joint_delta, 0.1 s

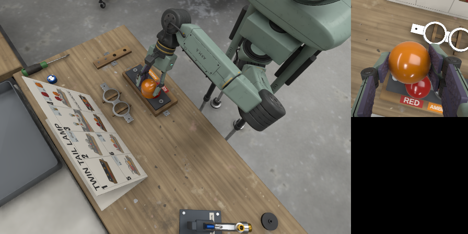R joints -37 117 62 121 82 101 -96, 624 -174 1024, 49 7 -87, 14 -99 0, 54. Torso joints 577. Camera 917 151 1714, -37 -23 -90, -71 69 11

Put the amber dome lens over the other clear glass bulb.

R599516518480485516434490
